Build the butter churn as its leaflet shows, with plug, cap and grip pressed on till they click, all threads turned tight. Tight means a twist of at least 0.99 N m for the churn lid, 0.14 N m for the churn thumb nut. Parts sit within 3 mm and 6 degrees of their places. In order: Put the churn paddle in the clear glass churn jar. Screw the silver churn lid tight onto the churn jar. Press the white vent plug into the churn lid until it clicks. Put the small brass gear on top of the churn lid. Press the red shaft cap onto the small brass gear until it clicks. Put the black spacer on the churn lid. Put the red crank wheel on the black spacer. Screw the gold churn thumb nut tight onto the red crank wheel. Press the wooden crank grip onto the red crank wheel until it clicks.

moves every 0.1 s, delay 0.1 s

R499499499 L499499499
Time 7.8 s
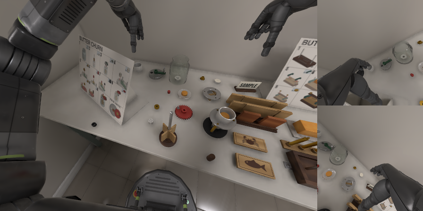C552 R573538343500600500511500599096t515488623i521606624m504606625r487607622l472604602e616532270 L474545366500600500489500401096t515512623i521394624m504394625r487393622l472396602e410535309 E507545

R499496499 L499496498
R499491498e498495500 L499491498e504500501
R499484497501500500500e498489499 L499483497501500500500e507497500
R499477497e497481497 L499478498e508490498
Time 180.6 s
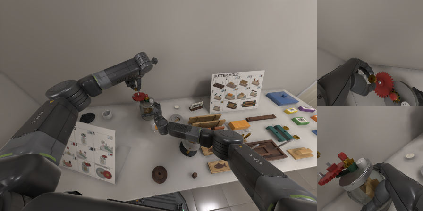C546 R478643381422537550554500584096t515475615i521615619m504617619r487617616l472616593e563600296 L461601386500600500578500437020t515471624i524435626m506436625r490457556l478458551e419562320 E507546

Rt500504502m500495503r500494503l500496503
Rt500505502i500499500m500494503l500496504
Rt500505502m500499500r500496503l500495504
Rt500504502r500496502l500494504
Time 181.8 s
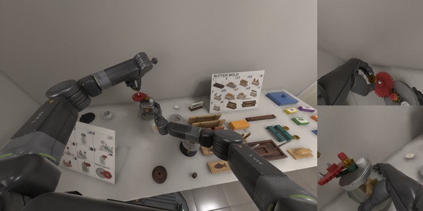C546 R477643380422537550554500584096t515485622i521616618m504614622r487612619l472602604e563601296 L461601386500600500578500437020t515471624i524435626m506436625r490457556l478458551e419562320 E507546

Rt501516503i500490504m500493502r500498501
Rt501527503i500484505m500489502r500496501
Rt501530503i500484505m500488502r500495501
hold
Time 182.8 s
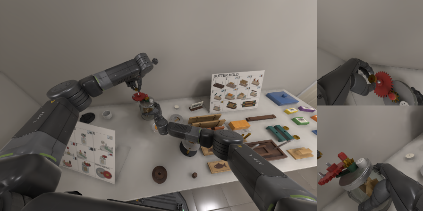C546 R477643380422537550554500584096t515490623i521614619m504613622r487611619l472606601e563601296 L462603386500600500578500437020t515470625i525435626m505436625r490457556l478458551e420563320 E507546

L503503499
L503504499
L503504499
L503505499
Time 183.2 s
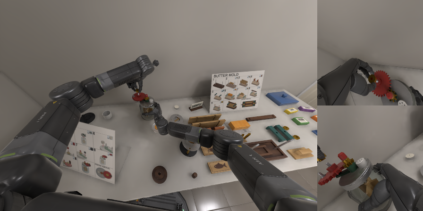C546 R477643380422537550554500584096t515490623i521614619m504613622r487611619l472606601e563601296 L462605386500600500578500437020t515470625i525435626m505436625r490457556l478458551e421564320 E507546

L502505499
L501505498
L500504498
L500504498
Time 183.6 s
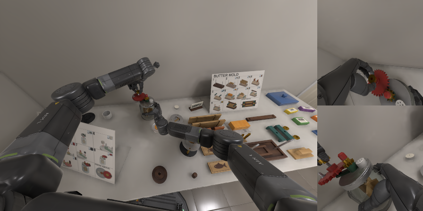C546 R477643380422537550554500584096t515490623i521614619m504613622r487611619l472606601e563601296 L463607386500600500578500437020t515470625i525435626m505436625r490457556l478458551e421565320 E507546

L501506499t501483495m501506498
L501505499
L502502499501500500500
L501498499500500500500
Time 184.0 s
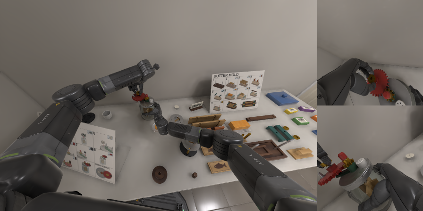C546 R477643381422537550554500584096t515489623i521614619m504613622r487611619l472606601e563601296 L463609387500600500578500437020t514470624i525435625m506436625r490457556l478458551e421566321 E507546

Rt499528503m500488502r501496501
hold
hold
hold
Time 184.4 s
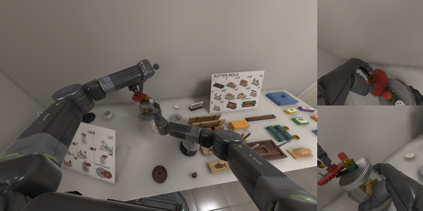C546 R477643381422537550554500584096t515489623i521613619m504613622r487610619l472606601e563601296 L463609387500600500578500438020t514470624i525435625m506435625r490457556l478458551e421566321 E507546

Lt504483495
L503499500501509500500
L503499500501528500500
L503500499500544500500
R501499499 L502500499500551500500
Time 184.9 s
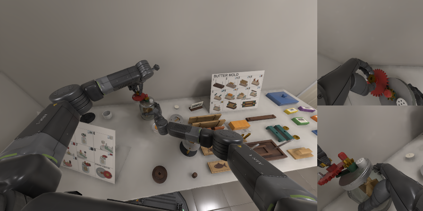C546 R477643381422537550554500584096t515489623i521613619m504613622r488610619l472606601e563601296 L463609387500600500568500427020t515470624i525435625m506435625r490457556l478458551e417566319 E507546

L502500499500552500500
L503499499500553500500
L503499499500554500500
L503500499500553499500
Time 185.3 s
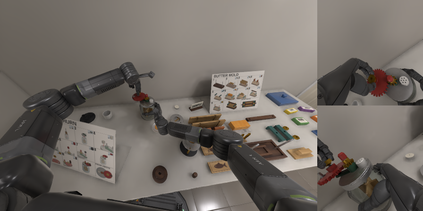C546 R478643381422537550554500584096t515489623i521613619m504613622r488610619l472606601e563601296 L463609387499600500496500400020t515470625i525435625m506436625r490457556l478458551e400567311 E507546

L503500499500552499500
L503500499500552499500
L503499499500552500500
Rt498528503i500487504 L504499498500552500500
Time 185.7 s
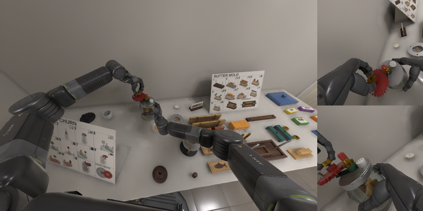C546 R478643381422537550554500584096t515489623i521613619m504613622r488610619l472606601e564601296 L463609387499600500438499421020t515471625i524435625m506436625r490457556l478458551e398567309 E507546

L504499498499553499500
L504500498499553499500
L504499498499553499500
L504499497500539500500
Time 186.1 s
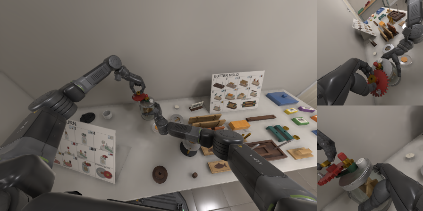C546 R478643381422537550554500584096t515489622i521613619m504613622r488610619l472606601e564601296 L463609387499600501401499489020t516472625i524436625m506437625r490457556l478458551e415567318 E507546

L504499496500519500500
hold
L502499496499501500500
hold
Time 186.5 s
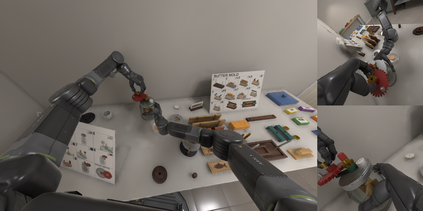C546 R478643380422537550554500584096t515489622i521613619m504613622r488610619l472606601e563601296 L463609387500600501401500515020t516472625i524436625m506437625r490457556l478458551e420565320 E507546

hold
L502499497500500500500t501488497i499506499m500503499
Lt500497500i500501500m500501500
L502500497t500501500i500499500m500499500
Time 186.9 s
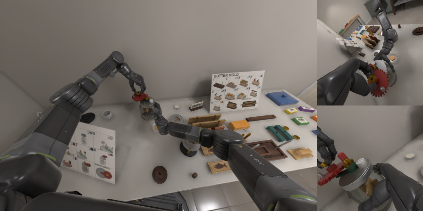C546 R478643380422537550554500584096t515489622i521613619m504613622r488610619l472606601e563600296 L463609387500600501401500515020t516472625i524436625m506437625r490457556l478458551e420565320 E507546

L502502497499497501500t500501500i500498500m500498500
L502502498500482501500t500501500i500497500m500497500
L501501499500466500500t501501500i500497500m500497500
L500499498500455499500t500504499i500495500m500494500r500501502l500501501
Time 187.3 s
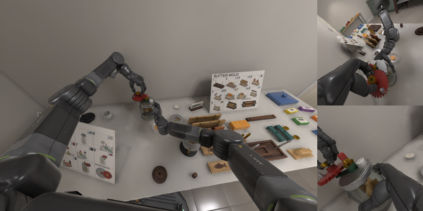C546 R477643380422537550554500584096t515489622i521613619m504613622r488610619l472606601e563601296 L463610387499600501400499500027t515476625i525433625m506435625r490457556l478458551e412568316 E507546

L500498498500451499500t500503499r500503503l501503503
L501498498501450499500i499497500r500501505l500501504e467497483
Rt500528503i500488504r500496502 L502498498501451499500t499500500r500501504l500501503
L502498498500453499500t500499500m500499500l500499504e488498493
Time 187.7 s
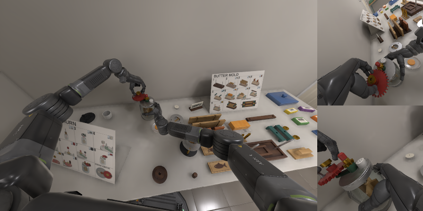C546 R478643381422537550554500584096t515489622i521613619m504613622r488610619l472606601e563601296 L463610387499600501421500439035t515479624i524429625m506429625r490459560l478460554e398569309 E507546

L502498499500453499500t500499500r500500502l501501504
Rr500494502 L502499499500451499500r500500502l501501504
L502498499501449500500r500500502
L501498499500446500500r500500502
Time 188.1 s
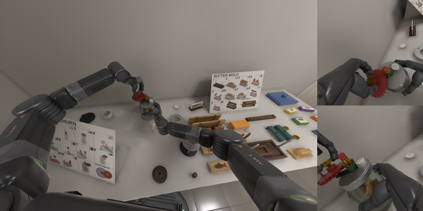C546 R478643381422537550554500584096t515489622i521613619m504613622r487610620l472606601e563601296 L463610387500600500474500403034t515478624i524429625m506429625r490459563l479461559e400569310 E507546

L501498500500446500500r500500502
L501499500500446500500r500500502
L501499499500446500500e545500519
L501498499500445501500
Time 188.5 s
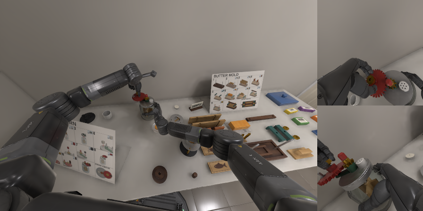C546 R477643381422537550554500584096t515489622i521613619m504613622r487610620l472606601e563601296 L463610387501600501536500407034t515478624i524429625m506429625r490459565l479461559e409571315 E507546

L500498499500446501500
L501499498500451500500
L501499497499469500500
L501499497499487501500
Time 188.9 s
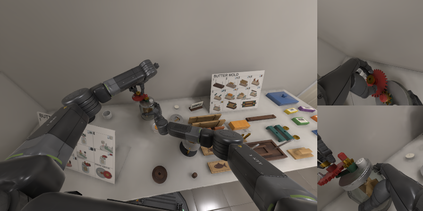C546 R477643380422537550554500584096t515489622i521613619m504613622r487610620l472606601e563601296 L463610387500600501589500454034t515478624i524429625m506429625r490459566l479461559e428571321 E507546

hold
hold
L500498499500500500500t500499500
L499498499t500495500i500505500m500504500
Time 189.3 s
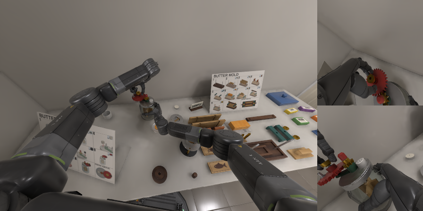C546 R477643381422538550554500584096t515489622i521613619m504613622r487610620l472606601e563601296 L463610387499600501594501465034t515478624i524429625m506429625r490459566l479461559e432571322 E507546

L498499498t500495500
L497499497t500495500i500505500m500504500
L499499498500503500500t500495500i500505500m500504500
L500499499500520500500t499500500i500505500m500504500e479497497
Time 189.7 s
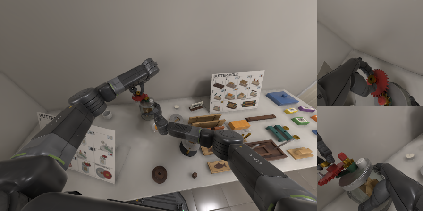C546 R477643380422537550554500584096t515489622i521613619m504613622r487610620l472606601e563601296 L462610386500600501593501464025t515474625i524434625m506433625r490459566l479461559e431571321 E507546

L500499499500539500500i500503500m500504500
L499499498500551500500t500497499m501500500
L500499498500553500500t501484496i499506498m500503498r500500499l500500499
L501499498500554500500t502473491i498512496m500508496r500500497l501500497e455498483
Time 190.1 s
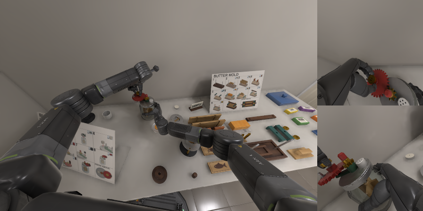C546 R478643381422538550554500584096t515489622i521613619m504613622r487610620l472606601e563600296 L462610387500600501556501417022t516473624i524436626m507436625r490459566l479461559e414570317 E507546

L501499499500554500500t503467487i498516494m499513494
L501498499500553500500t503470488i498517494r500500497
L501498499500553500500i497518494r500500497l501500497
L501498499500550500500
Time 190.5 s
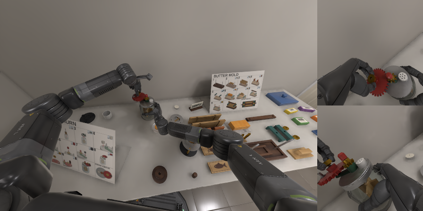C546 R477643381422538550554500584096t515489622i521613619m504613622r487610620l472606601e563601296 L462610386499600501485500401019t515470624i525436626m506437624r490459562l479461556e400570310 E507546

L502498499500548499500r500500497e488492494
L502498499499547499500m500513495r500500497l500500498
L502498499499546500500
L502498498500547500500
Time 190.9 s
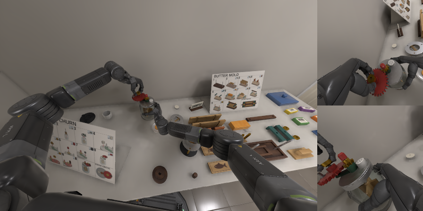C546 R478643380422538550554500584096t515489622i521613619m504613622r487610620l472606601e563601296 L462610387499600500434500425019t515470624i524435626m506436624r491460559l479461553e397568308 E507546

L502498498500549500500r499499498l500499499
L502498498500550500500
L502498498500548500500
L502498498500545500500r500499499l500499499
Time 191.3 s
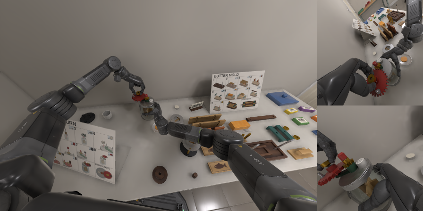C546 R478643380422538550553500584096t515489622i521613619m504613622r487610620l472606601e564600296 L462610387500600500402500480019t515470624i524435626m506437624r490459557l479460552e406569313 E507546

L502498497500531501500
L502498497500514501500
Lr500498499l500499499
hold
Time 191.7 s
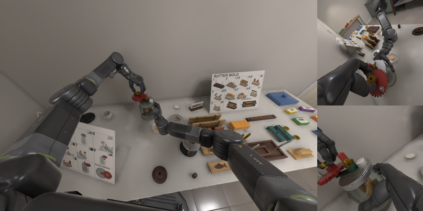C546 R477643380422537550554499584096t515489622i521613619m505613622r488610620l472606601e563601296 L463610386500600500401500515019t515471624i524436626m506437624r490458556l478459551e419566319 E507546

hold
Lt502483495i499510497m500507497r500501500
Lt500498500i500501500m500501500
L501499498500500500500t500501500i500499500m500499500
L500499498500497500500t500501500i500498500m500498500
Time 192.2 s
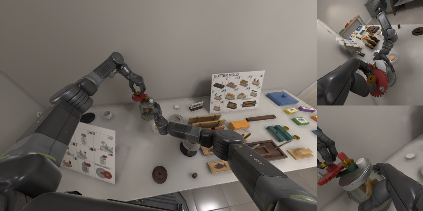C546 R477643380422537550554499584096t515489622i521613619m505613622r488610620l472606601e563601296 L463610386500600500401500515022t515473625i524436626m506437625r490458556l478458550e420566320 E507546

Rt500528503i499489504m500487503r500494502 L500499498500482501500t501501500i500497500m500498500
L500499498500465501500i500497500m500497500e458509483
L499499498500455500500t501505499i500494500m500494500r500501503l500500502
L500499498500451500500t500504499m500494500l500501503
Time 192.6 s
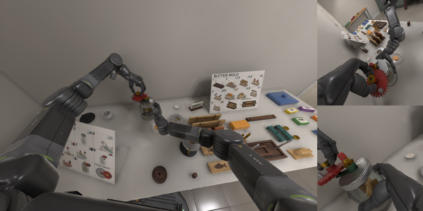C546 R477643380422538550554500584096t515489622i521613619m504613623r487610620l472606601e563601296 L462610387500600500400500493026t515475625i524433626m506434625r490458556l478458550e411568316 E507546

L501499499501451500500t500503500m500497501r500501507l501502506
L503498499501451500500l501501503
L502498499500453499500i500500499l501502503
L502498499500453499500t500499500r500500502l501501503
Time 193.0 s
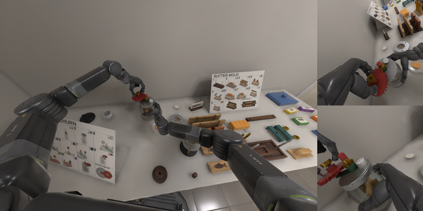C546 R478643381422538550554499584096t515489622i521613619m504612623r487610620l472606601e563601296 L462610387499600500432500427035t515479624i524428626m506429626r490459563l479460556e397568309 E507546

L501499499500453500500m500499500r500500502
L501498499500450500500r500500502l500500502
L501498500500448500500r500500502
L501498500501446500500l500500501
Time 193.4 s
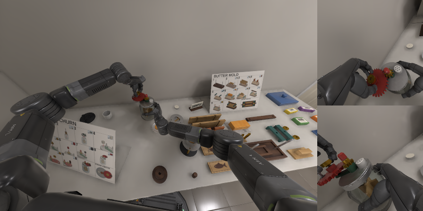C546 R478643381422538550554499584096t515489622i521613619m504612623r487610620l472606601e563601296 L462610387500600499481499402034t515478624i524428625m506429626r490459565l479461558e399567310 E507546

L501499499500446501500
L501499499500446501500e544501519
L501498499500446500500
L501498499500446500500
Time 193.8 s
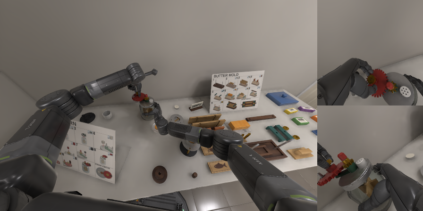C546 R477643381422538550554499584096t515489622i521613619m504612623r487610620l472606601e563601296 L462610387501600500551500414034t515478624i524428625m506428626r490459566l479461559e412569317 E507546

L501499498499449501500
L501499498499466501500
L501499498499485501500
hold
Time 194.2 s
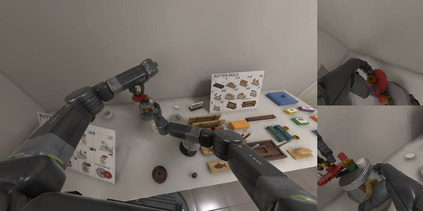C546 R477643380422537550554500584096t515489622i521613619m504612623r487610620l472606601e563601296 L462610387500600500593500462034t515478624i524428625m506428626r490459566l479461559e430569322 E507546

L500499498500500500500
hold
hold
L502499498t500495500i500504500m500506499
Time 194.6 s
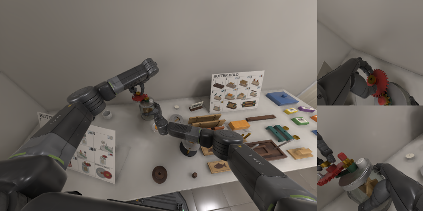C546 R477643381422538550554499584096t515489622i521613619m504612623r487610620l472606601e563601296 L462610387500600500594500465034t515478624i524428625m506428626r490459566l479461559e430569322 E507546

hold
Lm500506500
L501499498500504500500t499496500i500504500m500504500e496498500
L501499499500521500500t499496500m500504500e479497497
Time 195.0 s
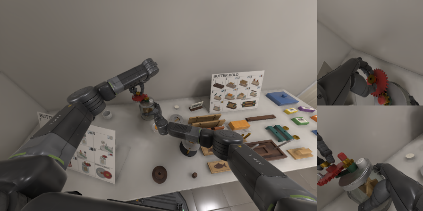C546 R477643381422538550554499584096t515489622i521613619m504612623r487610620l472606601e563601296 L462610386500600500594500465025t516473624i524432625m506434625r490459566l479461559e430569322 E507546

L500499499500539500500t500496500i500503501m500500499
L500499499500550500500t500495499i499501500m500503499
L500499499500553500500t501483495i498506498m500508497r500500497l500499498
L500499499500554500500t502472489i498512495m499514494l501500497e453497482
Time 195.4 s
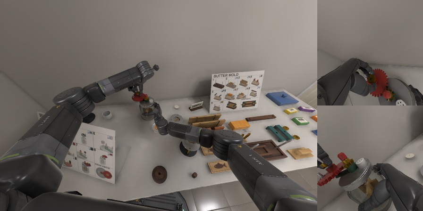C546 R477643381422538550554499584096t515489622i521613619m504612623r487610620l472606601e563601296 L462610386500600500563500422022t516472625i524434626m506435625r490459566l479461559e414569317 E507546

L500499499500554499500t502470488i498513496m499515494l501500497
L500499499500554499500t502470488i498514496m500516494r500500497l501499498
L501498499500553499500t502471488l500500498
L501498500500551500500r500500497l500500498e480496488
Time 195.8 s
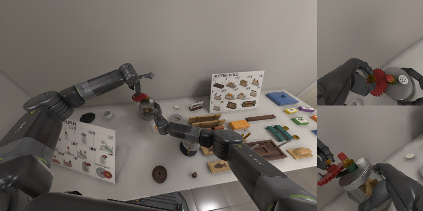C546 R477643381422538550554499584096t515489622i521613619m504612623r487610620l472606601e563601296 L462610386500600499504499400019t516470624i523435625m505436625r490459563l479461556e402568312 E507546

L502499499500548500500m499516493r500500497l500500498e488494493
L502499499501546499500
Rt499529503i500490503m500488502 L502498499500547499500t501471488r500499497l500499498
L502498499500547500500
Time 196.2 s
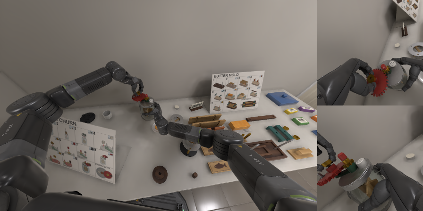C546 R478643381422538550554499584096t515489622i521613619m504612623r487610620l472606601e564601296 L462610386500600500441500419019t516470624i523435625m506436625r491459559l479460554e397567309 E507546

L502499499500548500500
L502499498500548500500r499499498l500499499
L502498498500548500500
L503498498500545500500
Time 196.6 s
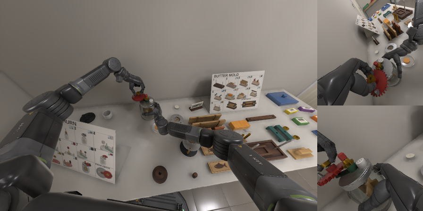C546 R478643381422538550554500584096t515489622i521613619m504612623r487610620l472606601e564601296 L462610387500600500402500479019t516470624i523435625m505436625r490458557l479459552e410568316 E507546

L503498498500532500500
L503498497500516500500
hold
hold
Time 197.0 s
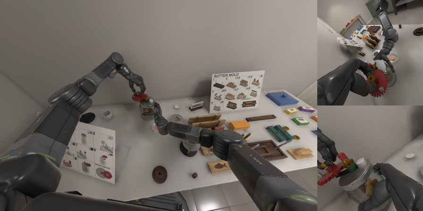C546 R477643380422537550554500584096t515489622i521613619m504612623r487610620l472606601e563600296 L463610386501600500401501515019t516470624i523436625m505436625r490458556l478459551e419566320 E507546

hold
Lt500481494i499508498m500509497
Lt500497500i500501500m500502500
Lt500501500i500499500m500499500
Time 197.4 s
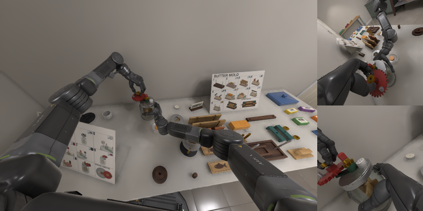C546 R478643380422538550554500584096t515489622i521613619m504612623r487610620l472606601e564600296 L463610386501600500401501515021t515472625i523435625m505436625r490458556l478459551e420565320 E507546

Lt500501500i500498500m500498500
Lt500500499i500497500m500497500
Lt500500499i500497500m500497500
Lt500504499i500495500m500495500r500501502l500501502
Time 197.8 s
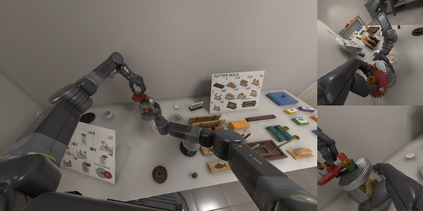C546 R477643380422538550554500584096t515489622i521613619m504612623r487610620l472606601e563601296 L463610386501600500401501515026t515475625i523433625m505434625r490458556l478459551e420566320 E507546

Lr500501504l501503503
Lm501497500l500502505
Lt500501500r500501506
L500499499m501499500l501500503
